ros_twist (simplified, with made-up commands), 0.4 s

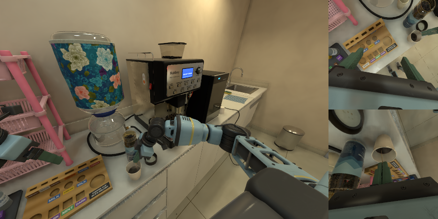R 478 -79 118, 17 49 -86, -98 17 -10, 1. L 464 193 291, 36 -23 -90, -56 -83 -1, 100. Base. Head -26 27. Camera 90 -41 574, 80 -39 -45, -44 -90 0

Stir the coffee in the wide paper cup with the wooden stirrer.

right_twist: {linear: {x: -0.036, y: 0.068, z: 0.000}, angular: {x: 0.00, y: 0.00, z: 0.00}}
right_gripper: {position: 0.004}
left_twist: {linear: {x: 0.000, y: 0.000, z: 0.000}, angular: {x: 0.00, y: 0.00, z: 0.00}}
left_gripper: {position: 0.100}
cmd_vel: {linear: {x: 0.000, y: 0.000}, angular: {z: 0.000}}
head: {pan: 0.00, tilt: 0.00}
